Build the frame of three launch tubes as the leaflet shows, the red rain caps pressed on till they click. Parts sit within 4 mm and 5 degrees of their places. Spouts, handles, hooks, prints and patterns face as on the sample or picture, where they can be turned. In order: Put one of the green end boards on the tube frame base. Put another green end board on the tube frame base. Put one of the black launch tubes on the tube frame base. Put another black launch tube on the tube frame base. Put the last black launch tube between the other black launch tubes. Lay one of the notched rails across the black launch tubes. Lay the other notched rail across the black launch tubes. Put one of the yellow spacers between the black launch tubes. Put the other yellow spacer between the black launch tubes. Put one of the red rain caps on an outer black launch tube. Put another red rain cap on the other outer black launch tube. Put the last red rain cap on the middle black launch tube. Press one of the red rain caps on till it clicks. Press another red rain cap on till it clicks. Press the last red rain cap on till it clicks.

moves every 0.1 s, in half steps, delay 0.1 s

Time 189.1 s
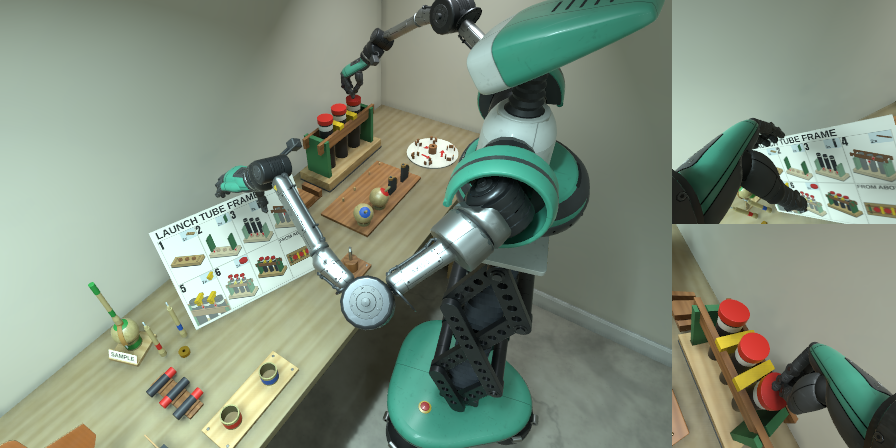C544 R501701622500600500401500512000t513547619i523544623m503548623r487551622l473553609e571615564 L433679458488597521582521447093t515507624i521400625m504399625r488399622l472399604e503669371

R480472475t499495500
R468474456t500496501e500474488
R459484441t502508497i499497498m501497498e505478493
R457498439t505530485i497483492m502490494e503486495
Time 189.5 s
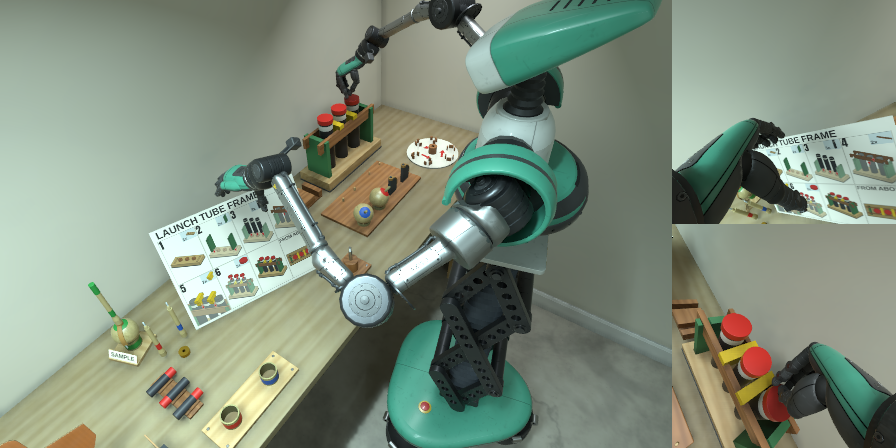C544 R496697616500600500401500512000t512542620i525551626m502552627r487551622l473553609e570611562 L433679458488597520582521447093t515507624i521400625m504399625r488399622l472399604e503669371

R458506447t509544468i495474484m502485490e499494496
R471516466i500474484
R485522482t510533476i504480489m501484491
R499526492t507524483i503488495m495484492
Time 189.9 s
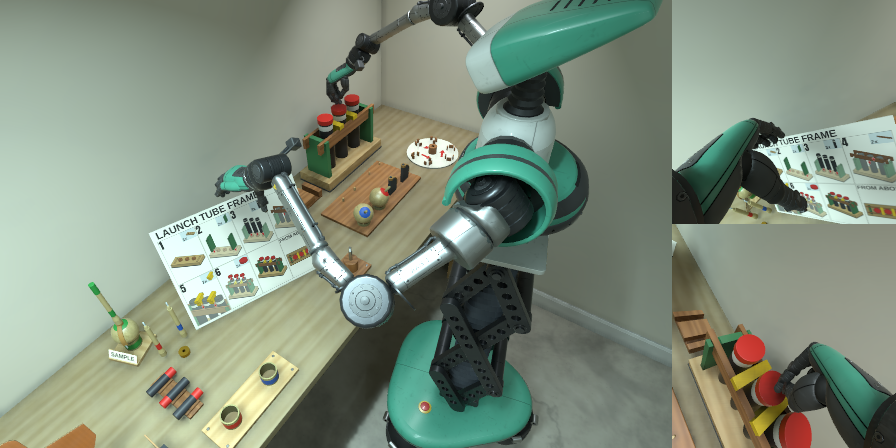C544 R489699607501600500401501512000t511553617i519542621m510556627r487551622l473553609e570609561 L433679458488597520582521447093t515507624i521400625m504399625r488399622l472399604e504669371

R504524497t505518488i502491497m493487494
R508530501t504511492i506496498m494490496
R511540505t505503498i506502501m502492498
R513548506t504495502i506509503m503494499
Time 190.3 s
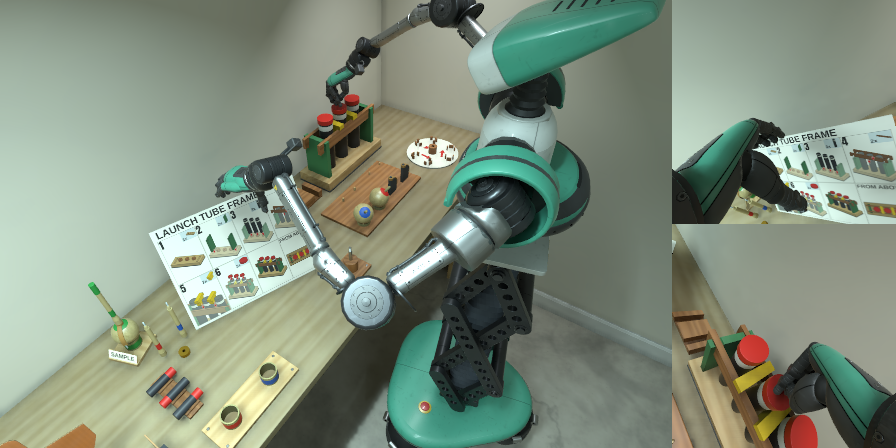C544 R488701605499600501401499512000t507553615i520539621m500556627r487551622l473553609e569611561 L434679457488597521582521447093t515507624i521400625m504399625r488399622l472399604e504669371

R515554508t503489505i504512505m502497501
R517558508i501508503m501497501
R517562508t502495502i499503501m500500502
hold
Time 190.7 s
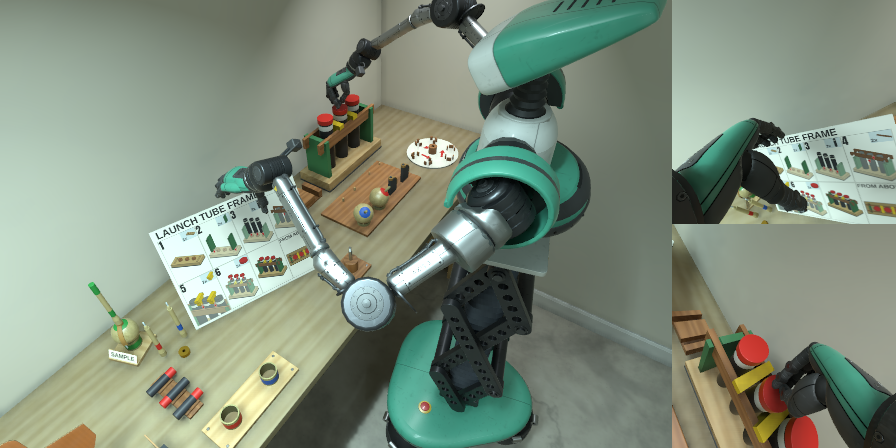C544 R488701606497600502401497512000t511544619i524546624m503551624r487551622l473553609e570611562 L434679457488597521582521447093t515507624i521400625m504399625r488399622l472399604e504669371

R519562507495500493500
hold
hold
Rt500498500m499503503
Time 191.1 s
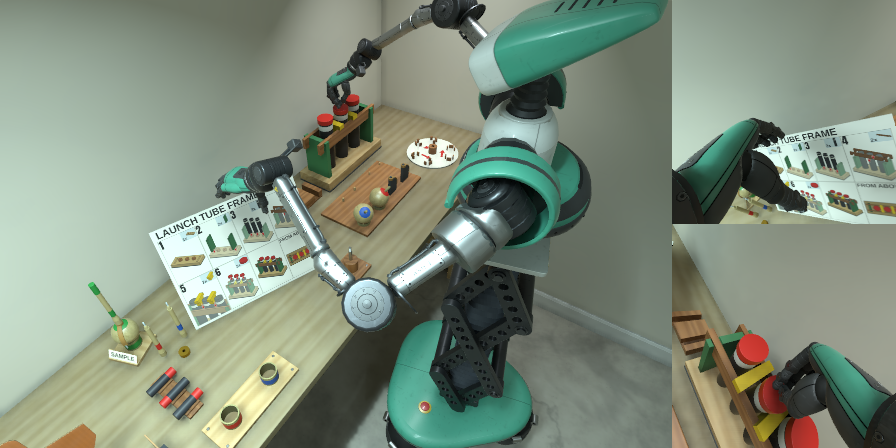C544 R489701606497600502401496512000t511543619i523545623m503550624r487551622l473553609e570612562 L434679457488597521582521447093t515507624i521400625m504399625r488399622l472399604e504669371

Ri500504502
R515560506
R513550506
R511538505
R505520503t501499501
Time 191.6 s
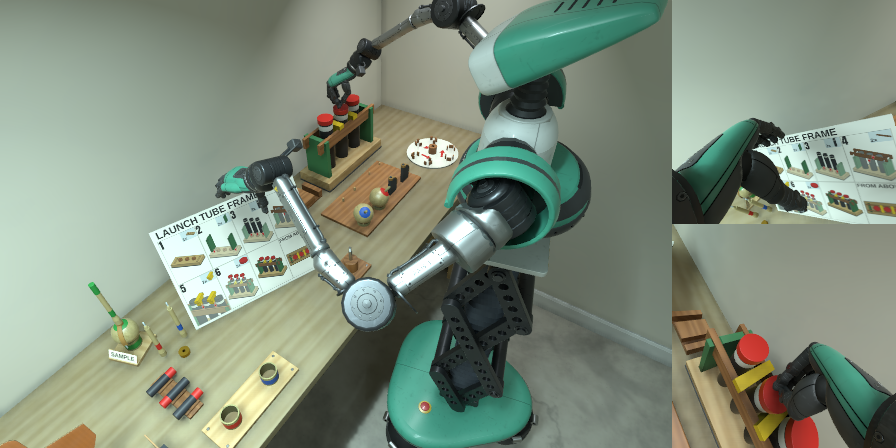C544 R489701606497600501401497512000t511542619i522544624m503550624r487551622l473553609e570612562 L434679457488597521582521447093t515507624i521400625m504399625r488399622l472399604e504669371

R500500500
R493486491e499488494
R487476482498500500500e505486495
R490478483t503520491i499489495m501494497e506490497
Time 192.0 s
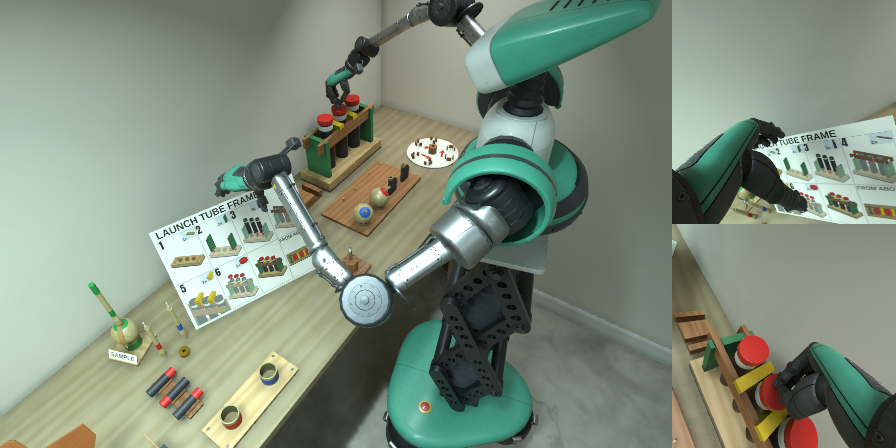C544 R488700605500600500401500512000t511541620i523549625m502552627r487551622l473553609e569610561 L433679459488597520582521447093t515507624i521400625m504399625r488399622l472399604e503669371

R497490492t507539477i497477488m502487493
Rt510545466i495474483m502484490
Rt507529479i497484490m503488493
Rt505514491i500488492m502493496
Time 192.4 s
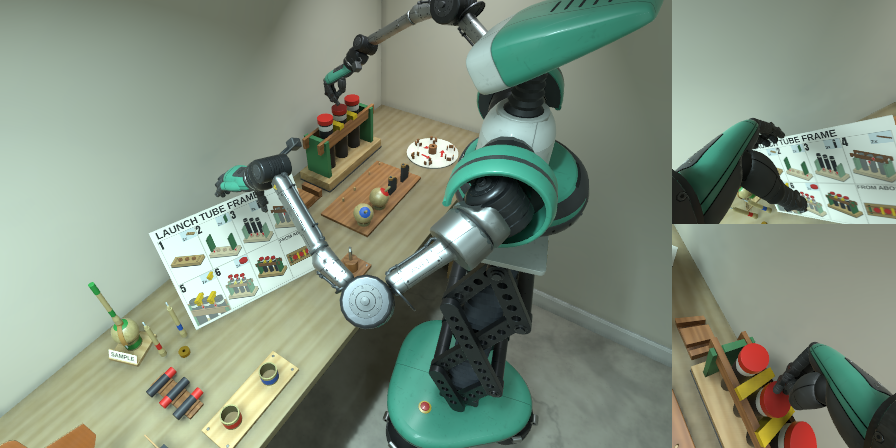C544 R487698603499600500401499512000t513563611i520539621m503549624r487551622l473553609e570609560 L433679458488597521582521447093t515507624i521400625m504399625r488399622l472399604e503669371

Rt501507496i502492494m499493496
Rt500501501i502495496m499495497
Rt501495505i504500499m501498499
R499498496t500488509i505506502m501500500
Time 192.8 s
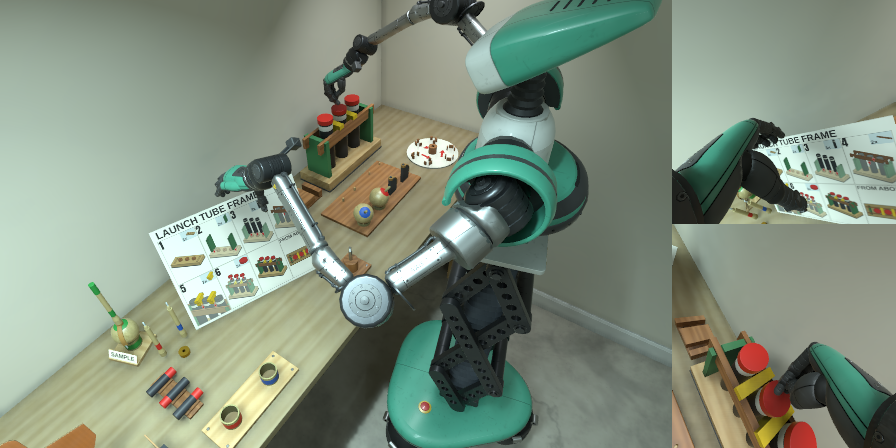C544 R487698603499600499401499512000t511563612i519539619m502550625r487551622l473553609e570609560 L433679458488597520582521447093t515507624i521400625m504399625r488399622l472399604e503669371

R494500489498500502500t499480512i506509503m501502501
Rt497479511i504509503m500503501
hold
R500500498
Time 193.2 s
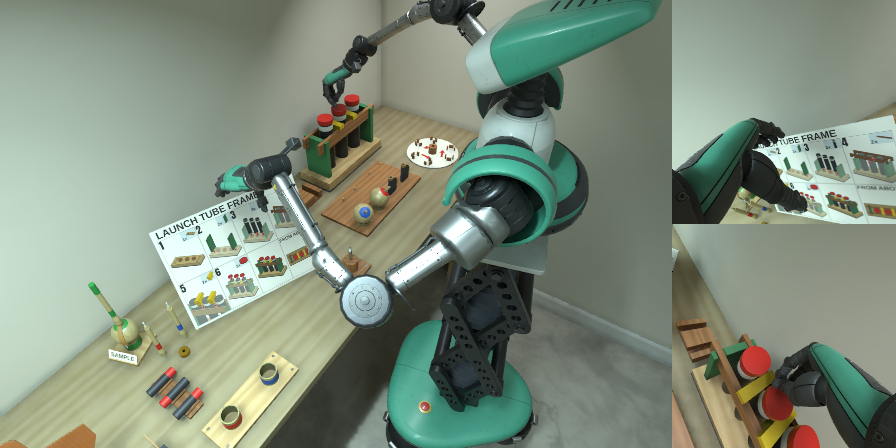C544 R486698602498600499401499512000t514553620i525547622m502551625r487551622l473553609e570608560 L433679458488597520582521447093t515507624i521400625m504399625r488399622l472399604e503669371

hold
hold
R492500489500498502500
R492500487m500502501
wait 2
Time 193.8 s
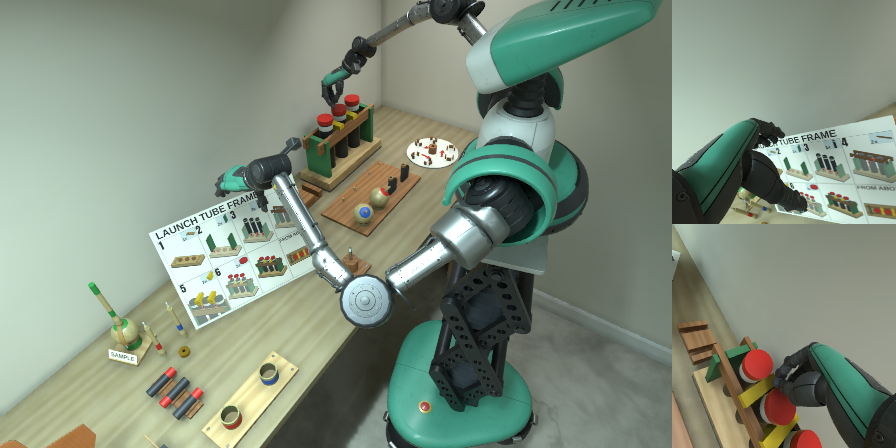C544 R485698600498600499401498511000t514552621i525548622m502551625r487551622l473553609e570608560 L433679458488597520582521447093t515507624i521400625m504399625r488399622l472399604e503669371

hold
R495502491498500502500
R494502489
R497500492
hold
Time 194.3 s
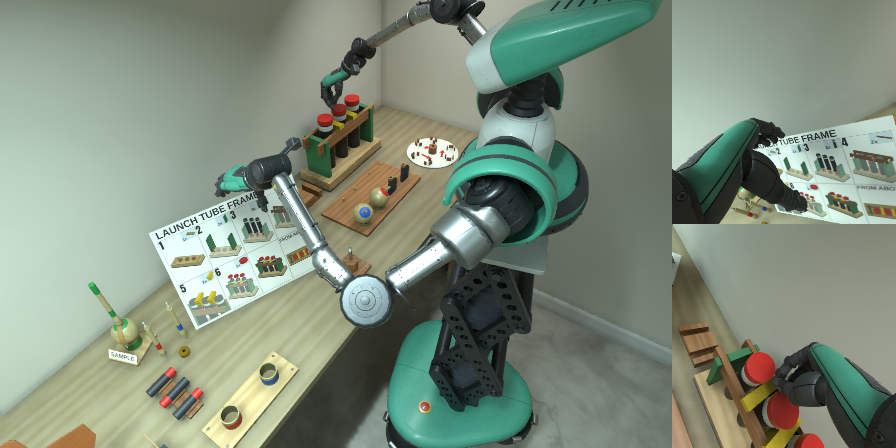C544 R484698599497600498401497511000t514552621i525548622m502551625r487551622l473553609e570608560 L433679458488597520582521447093t515507624i521400625m504399625r488399622l472399604e503669371

hold
R500500500
B500502500
B503510500
Rt495490503 B507524500
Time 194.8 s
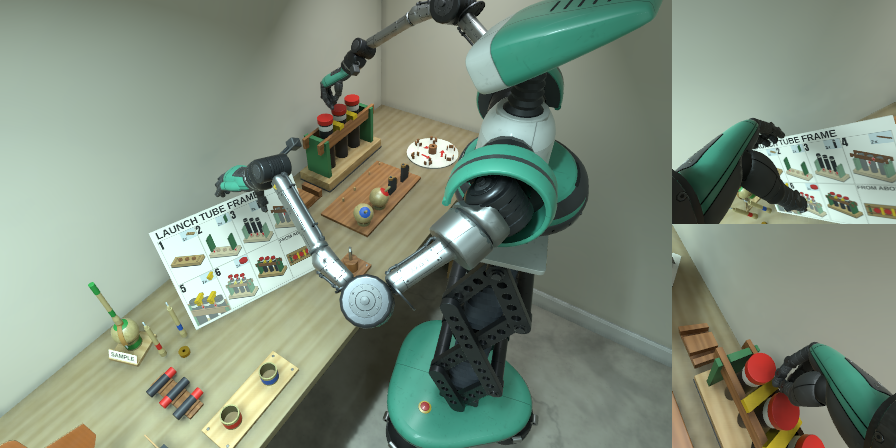C544 R484698599497600498401497511000t514552621i525548622m502551625r487551622l473553609e570608560 L433679458488597520582521447093t515507624i521400625m504399625r488399622l472399604e503669371

B510538500
B511544500
B511539500
B507525500
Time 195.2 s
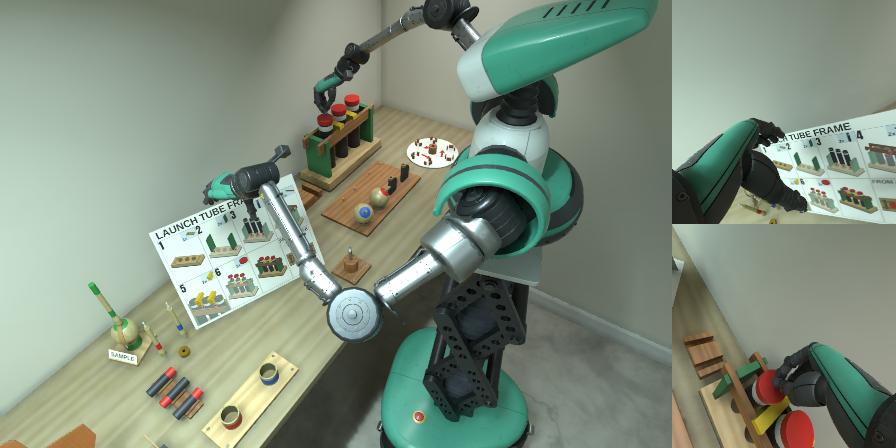C544 R476698588496600498401497511000t514552621i525548622m502551625r487551622l473553609e562608549 L426679448488597520582521447093t515507624i521400625m504399625r488399622l472399604e495669360

hold
hold
hold
hold
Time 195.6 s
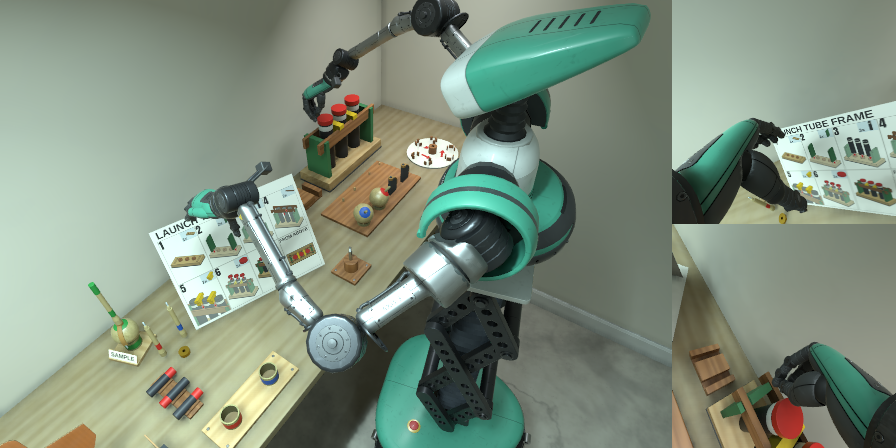C544 R471698581497600499401497511000t514552621i525548622m502551625r487551622l473553609e557608543 L420679440489597521582521447093t515507624i521400625m504399625r488399622l472399604e491669354

hold
Rt496490503
Rm499502501
hold
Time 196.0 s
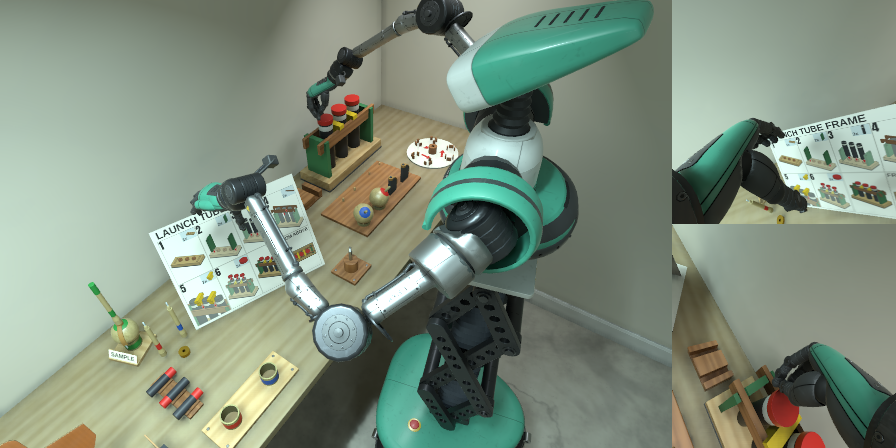C544 R472698582497600498401497511000t514552621i525548622m502551625r487551622l473553609e558608544 L421679442488597520582521447093t515507624i521400625m504399625r488399622l472399604e492669355

hold
hold
R508498511500492500500 B500500500
R510496517502484498500
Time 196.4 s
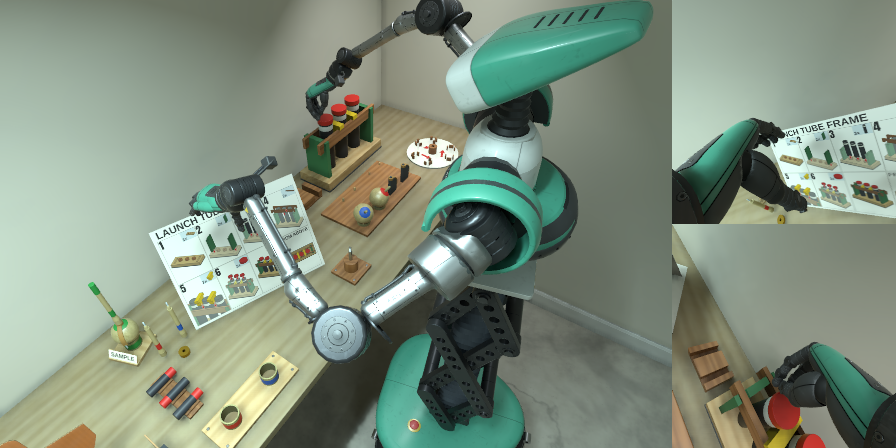C544 R472698583497600498401497511000t513550622i525548622m502552626r487551622l473553609e558608544 L422679442488597520582521447093t515507624i521400625m504399625r488399622l472399604e492669355

R516498528503474495500
R521500535501470496500t499508496i499496499m501497498
R523510535502476498500t504530482i496485494m502490495
R518518526500484498500t509544464i495477488m502485491e491528507
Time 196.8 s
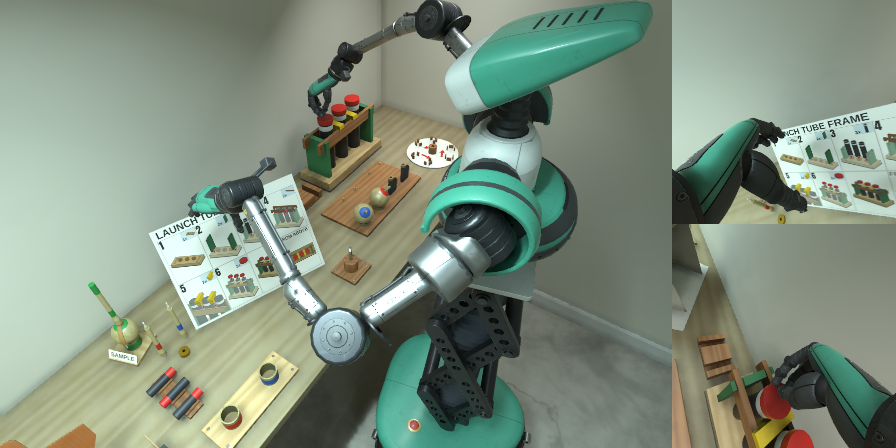C544 R475698587499600499400499495000t510544623i526548622m502553626r487551622l473553609e559613547 L421679441488597521582521447093t515507624i521400625m504399625r488399622l472399604e491669354

R510524511t507535473m503486492e488518500
R504524501500498500500t506526481i503486492m499485492e490514501
R506530497t504518489i504492496m493487495e496512503
R508538499t503511493i503498499m495490496
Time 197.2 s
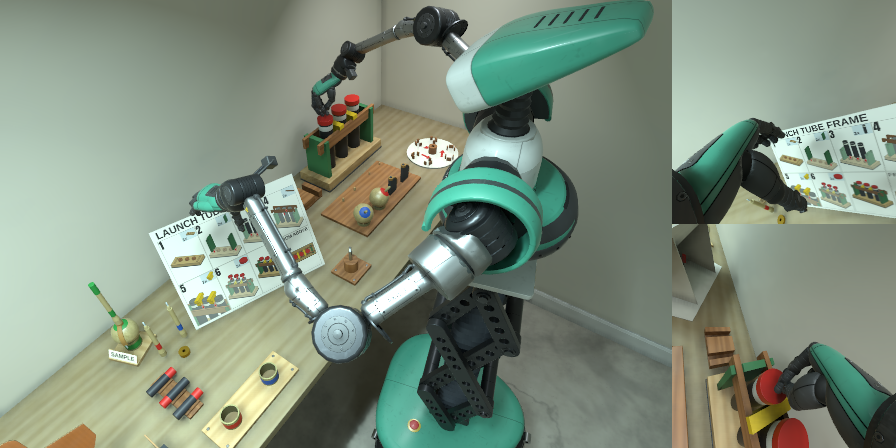C544 R477701591499600499401499488000t509553618i519540620m507557627r487551622l473553609e558617548 L422679442488597520582521447093t515507624i521400625m504399625r488399622l472399604e491669354

R511546505t505503499i504505503m503492498
R511554509t504496502i505509505m502495500
R512558510t503490504i503511505m501499502
R513560508i501507504
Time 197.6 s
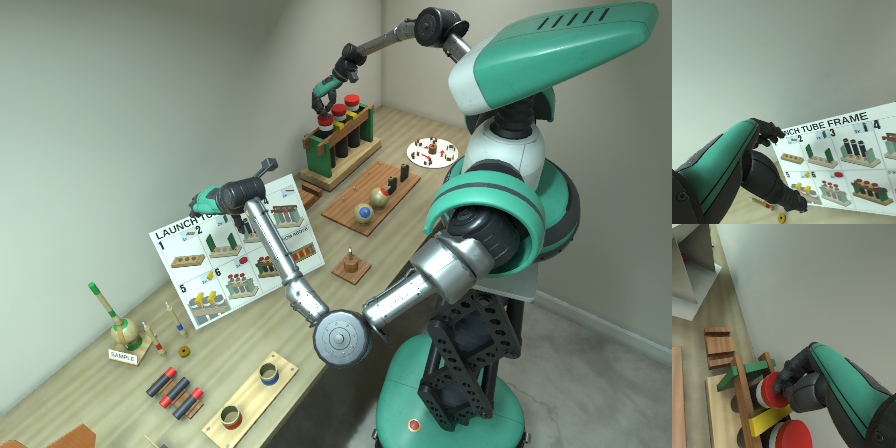C544 R477701590497600501401497488000t508549619i523541621m502554624r487551622l473553609e558618548 L422679440488597521582521447093t515507624i521400625m504399625r488399622l472399604e492669354

R515560508497500492500t500493502m499503504
Rm499504505
Rt502506498i500501500m500501503
Rt506527485i499490494m501494499
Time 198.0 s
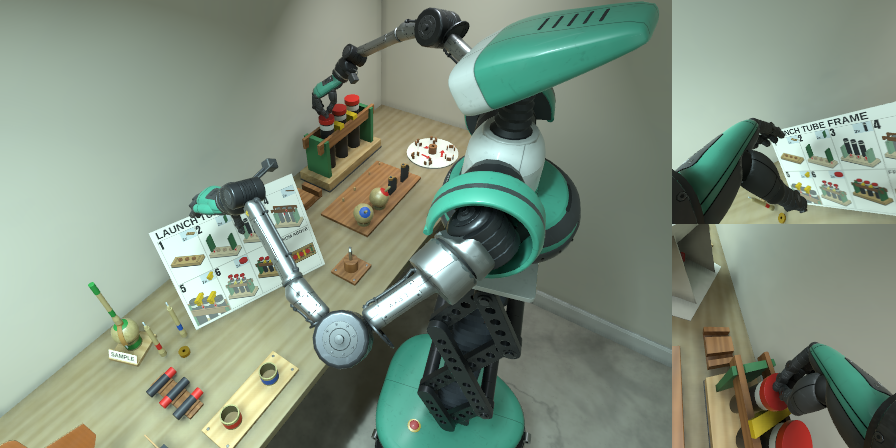C544 R477702590496600501401497488000t510544620i522543622m502551623r487551622l473553609e558618549 L422679440488597521582521447093t515507624i521400625m504399625r488399622l472399604e492669354

Rt510543468i498481487m502488495
Rt511543466i498478486m502487495
R513554506m501485495
R510546503
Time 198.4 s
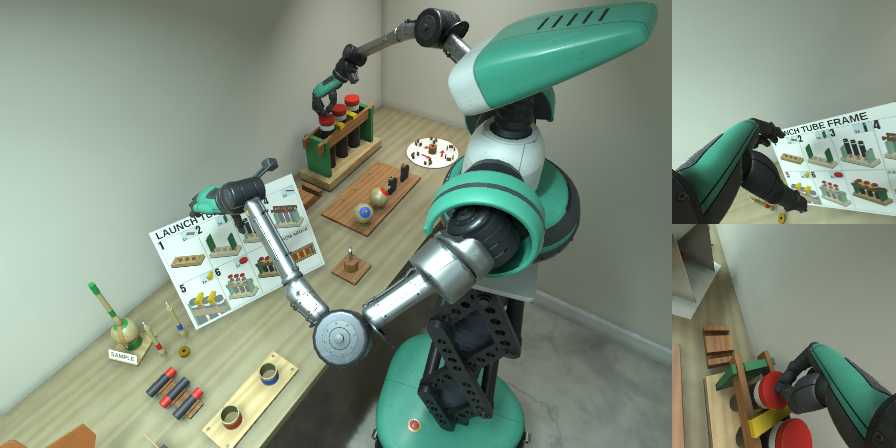C544 R477702591497600502401497488000t512549618i520540620m507553622r487550622l473553609e558618549 L422679440488597521582521447093t515507624i521400625m504399625r488399622l472399604e492669354

R508536501t511541467m498482494
R504520501m499482494
R500502500
R498484500
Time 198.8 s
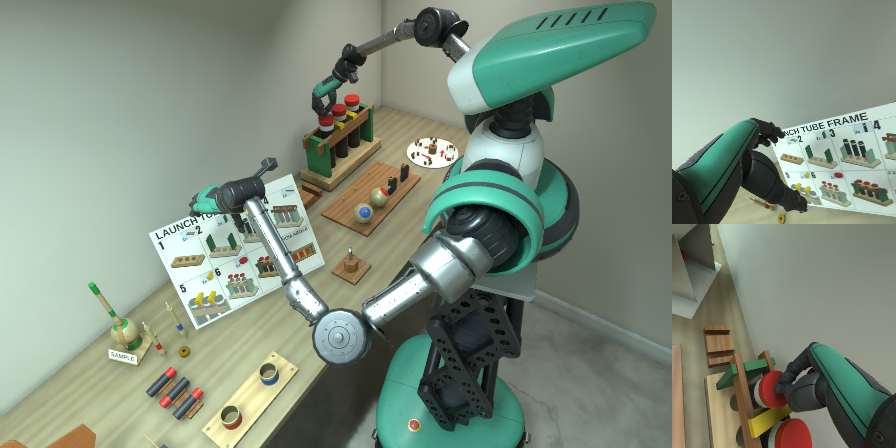C544 R478702591498600501401498488000t512550619i520539620m506554623r487551622l473553609e558617548 L422679441488597521582521447093t515507624i521400625m504399625r488399622l472399604e492669354

R498470500t512541466m500481491
R500472498t510537471i499483489m500482491
Rt508532478i500487493m500484493
Rt506526483i501490495m499487494
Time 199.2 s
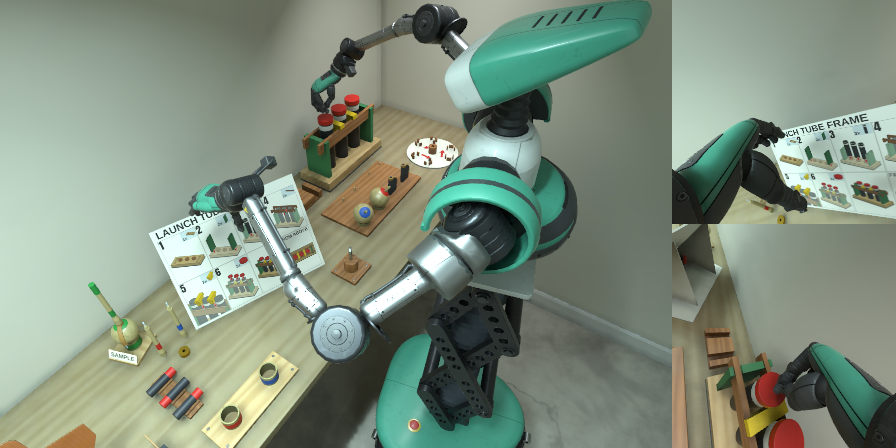C544 R477698591500600500401500488000t511551619i520540621m505554626r487551622l473553609e558615547 L421679442488597520582521447093t515507624i521400625m504399625r488399622l472399604e491669354

Rt505520489i501493497m497489496
Rt504512494i503496499m498491497
Rt504505498i505501500m503494498
Rt503497501i505505502m503496499
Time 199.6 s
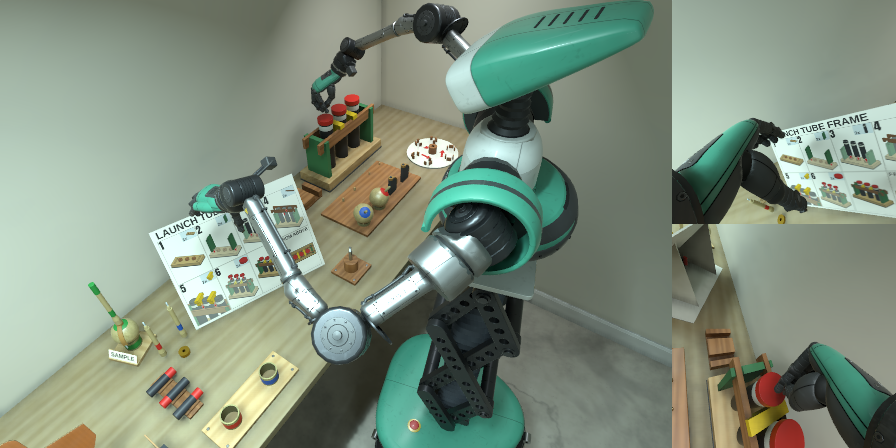C544 R477697591500600499401500488000t509550619i519542623m501555627r487550622l473553609e558614547 L421679442488597520582521447093t515507624i521400625m504399625r488399622l472399604e492669354

Rt501494501i502507503m501497499
hold
R506498497498500502500
R512496496495498509500t500498501m500498499
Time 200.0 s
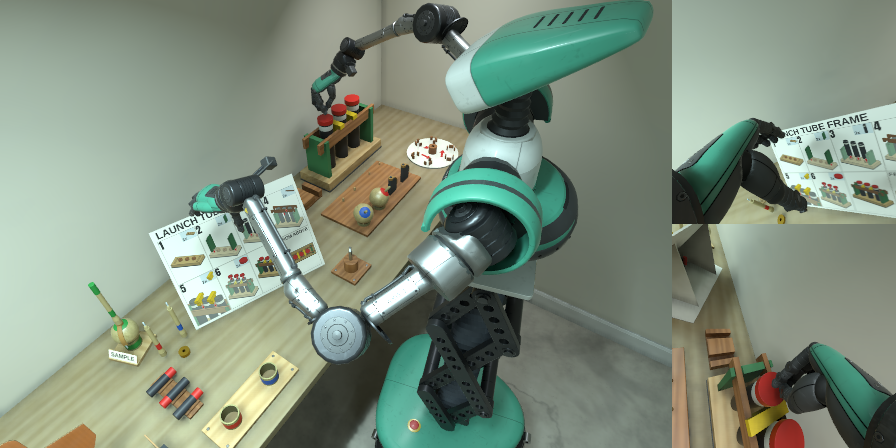C544 R477697591500600499401500488000t511546620i524548625m503553627r487551622l473553609e557614547 L421679442488597520582521447093t515507624i521400625m504399625r488399622l472399604e492669354

R523492491492496515500t500494502i500503501m500503500r500505501l499504501
R534490485487494524500t499479504i501518504m500516502r499515502l497515503e564492525
R547488475484494531500t499464503i500534503m499533502r500531501l499528502e581492529
R556488470481494535500t501466500i500531500m501531499r500532499l500528499e593496527 L502498500
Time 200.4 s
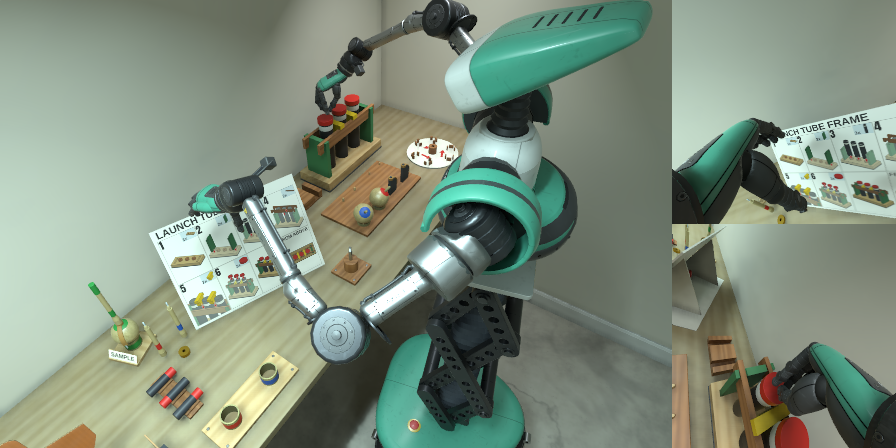C544 R482696588487599493402486485013t511533623i525559628m503563628r487561623l470564612e571612552 L421679442488597520582521447093t515507624i521400625m504399625r488399622l472399604e491669354

R559480457485496534500t502478499i499518498m501521497l501519497e595486517
R559472445492498529500i497512496r500511498l502510497e597472502
R553462430503502518500t501497500l501506498e595456487
R544454423513506504500t501499501
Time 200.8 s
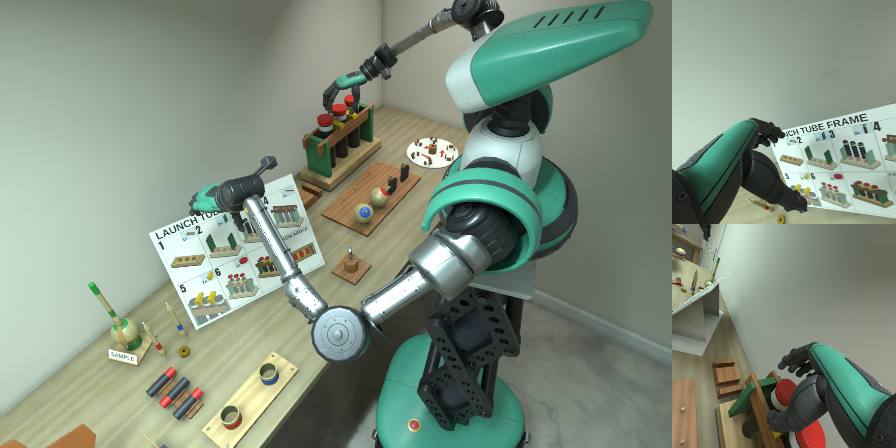C544 R492692580467593485408465485066t513505623i524584627m503589626r487588622l472587610e586610554 L421679442488597520582521447093t515507624i521400625m504399625r488399622l472399604e492669354

R530452425523508491500l500504499
R519454433530508482500
R508460444531510475500t501500500m501500500
R502466453529510476500i499500500
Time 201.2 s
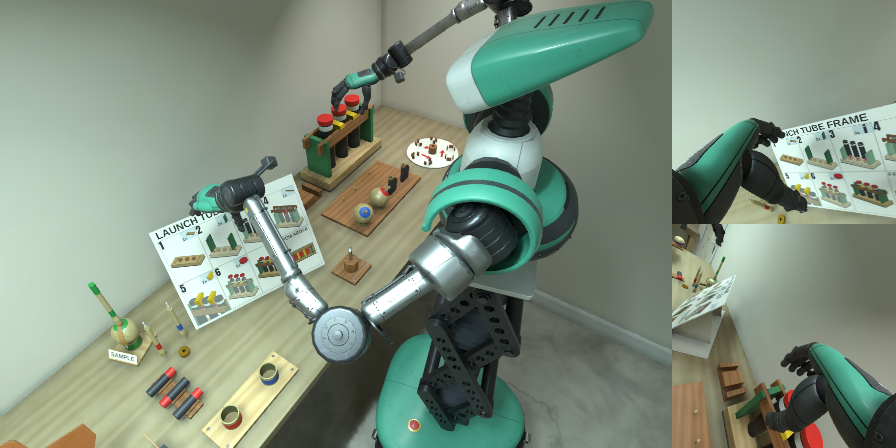C544 R498682565468595500406469485071t514504624i522589626m503590626r487590621l473591609e598596545 L422679442488597520582521447093t515507624i521400625m504399625r488399622l472399604e491669354

R501476462525506476500e473438437
R500484472520504483500e486464460
R500488486513504492500e495484478
Re499494492
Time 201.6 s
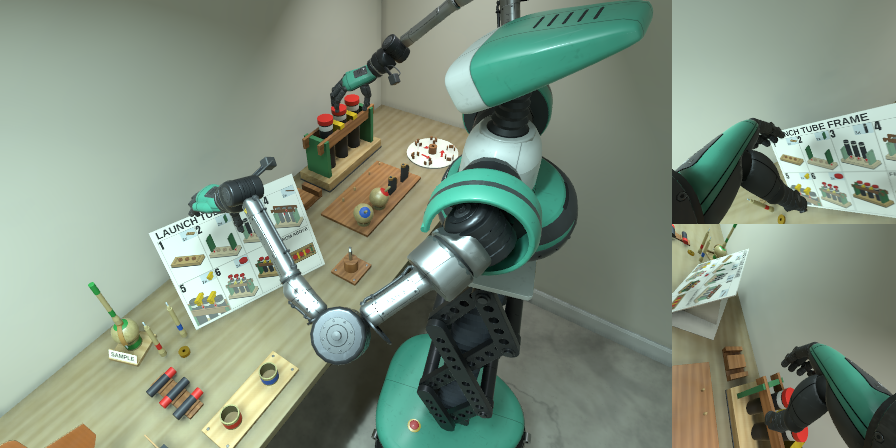C544 R499677558484597519402487486071t514504624i521589626m504590626r487590621l473592608e594583533 L421679441488597520582521447093t515507624i521400625m504399625r488399622l472399604e491669354

hold
hold
hold
hold
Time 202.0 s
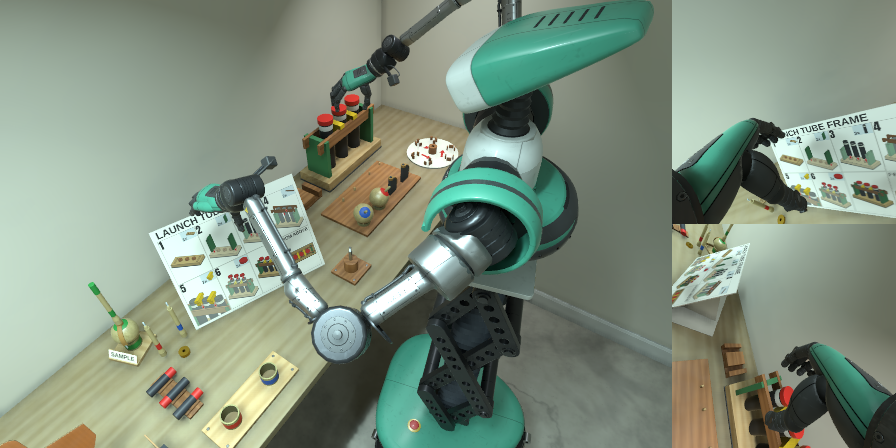C544 R500677557485597521402488487071t514504624i521589626m504590626r487590621l473592608e594582532 L421679442488597520582521447093t515507624i521400625m504399625r488399622l472399604e492669354

hold
R500498500
hold
hold
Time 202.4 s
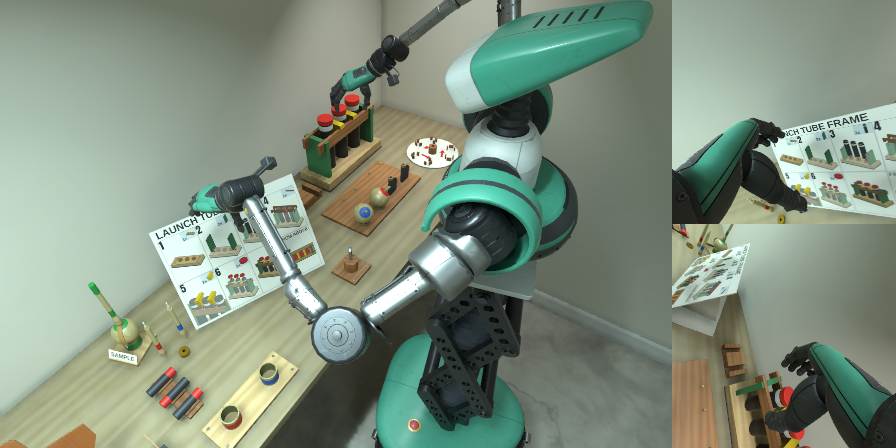C544 R499677557485597521402488487071t514504624i521589626m504590626r487590621l473592608e594582532 L421679442488597520582521447093t515507624i521400625m504399625r488399622l472399604e492669354

hold
hold
hold
hold
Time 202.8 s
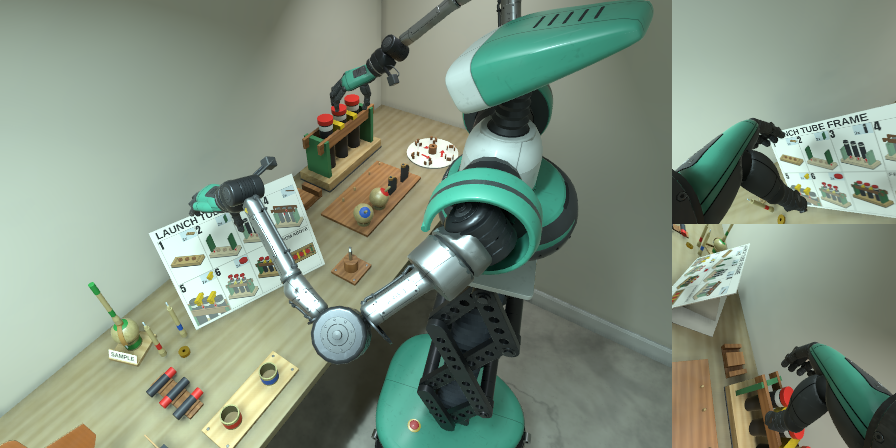C544 R499677557485597521402488487071t514504624i521589626m504590626r487590621l473592608e594582532 L421679442488597520582521447093t515507624i521400625m504399625r488399622l472399604e492669354

hold
hold
hold
hold
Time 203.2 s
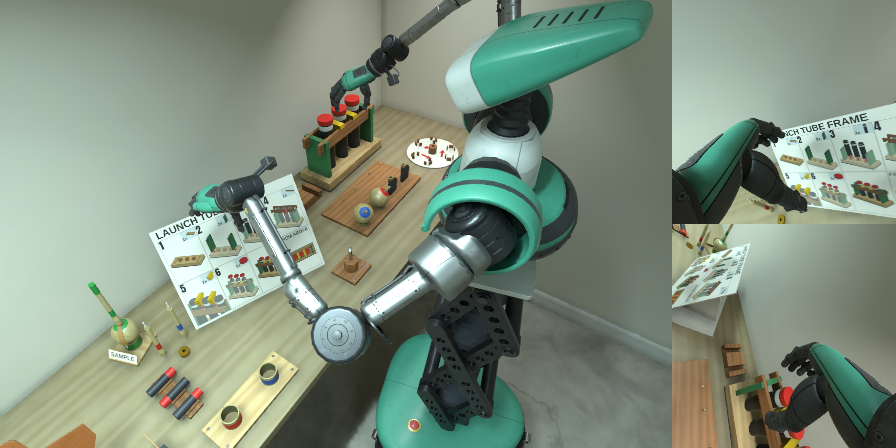C544 R499677557485597521402488487071t514504624i521589626m504590626r487590621l473592608e594582532 L421679442488597520582521447093t515507624i521400625m504399625r488399622l472399604e492669354

done
